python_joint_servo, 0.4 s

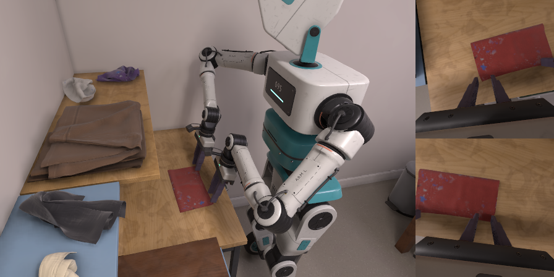R joints 88 44 -127 122 -130 57 87, 386 -188 794, 24 3 -97, 10 -99 0, 36. L joints 45 18 -83 114 -150 97 87, 356 18 801, 29 -2 -96, -1 -100 2, 37. Torso joints 402. Base. Camera 546 756 1575, -18 -81 -55, -98 20 3
right.servo_j([1.531, 0.773, -2.209, 2.123, -2.270, 1.002, 1.522])
right.gripper.move(0.036)
left.servo_j([0.782, 0.323, -1.443, 1.995, -2.609, 1.700, 1.514])
left.gripper.move(0.037)
torso.move(0.402)
base.move(0.000, 0.000, 0.000)

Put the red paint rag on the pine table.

right.servo_j([1.494, 0.807, -2.190, 2.129, -2.299, 1.010, 1.504])
left.servo_j([0.824, 0.260, -1.473, 1.886, -2.539, 1.691, 1.623])
